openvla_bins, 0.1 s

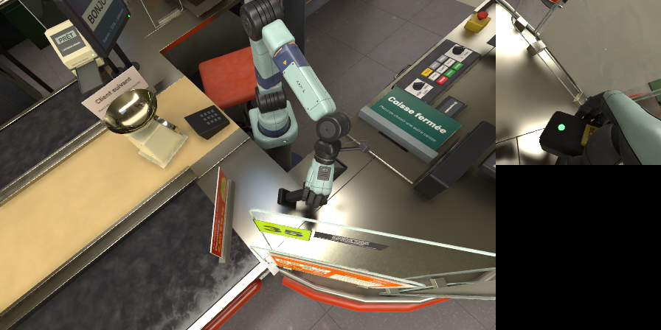R 223 89 833, -5 43 90, -13 89 -43, 54, tips 16 12 124, 20 81 125, 4 81 125, -13 81 122, -28 81 109. Camera 949, -16 -43 -89

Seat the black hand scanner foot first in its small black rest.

132 127 120 126 142 128 105 128 128 128 128 128 128 128 128 128 128 128 128 128 128 128
